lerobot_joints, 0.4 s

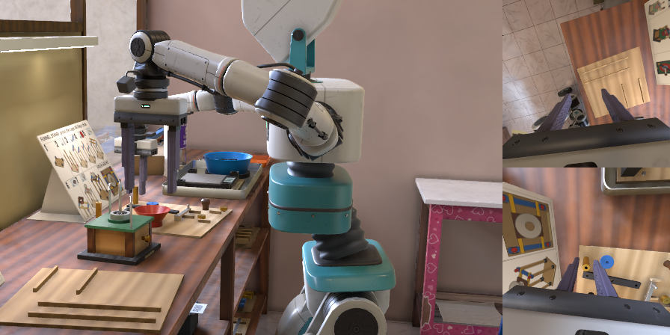R joints 90 50 -105 42 -78 80 -82, 552 -534 52, 0 0 -100, -96 30 0, 35. L joints 147 70 -125 110 -67 103 113, 370 370 273, 0 0 -100, 97 -24 0, 75. Torso joints 320. Base. Camera 170 1712 573, 1 -98 -19, -100 -1 3
{"right_j1.pos": 90.1, "right_j2.pos": 50.4, "right_j3.pos": -105.4, "right_j4.pos": 42.4, "right_j5.pos": -78.4, "right_j6.pos": 79.7, "right_j7.pos": -81.9, "right_grip.pos": 27, "left_j1.pos": 146.8, "left_j2.pos": 70.2, "left_j3.pos": -124.9, "left_j4.pos": 109.8, "left_j5.pos": -67.2, "left_j6.pos": 102.8, "left_j7.pos": 112.7, "left_grip.pos": 58, "t1.pos": 320.2, "forward.pos": 0.0, "left.pos": 0.0, "turn_left.pos": 0.0}

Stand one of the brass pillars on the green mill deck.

{"right_j1.pos": 90.0, "right_j2.pos": 50.4, "right_j3.pos": -105.4, "right_j4.pos": 42.3, "right_j5.pos": -78.4, "right_j6.pos": 79.7, "right_j7.pos": -82.0, "right_grip.pos": 5, "left_j1.pos": 146.8, "left_j2.pos": 70.2, "left_j3.pos": -124.9, "left_j4.pos": 109.8, "left_j5.pos": -67.2, "left_j6.pos": 102.8, "left_j7.pos": 112.7, "left_grip.pos": 58, "t1.pos": 320.2, "forward.pos": -0.2, "left.pos": 0.0, "turn_left.pos": 0.0}
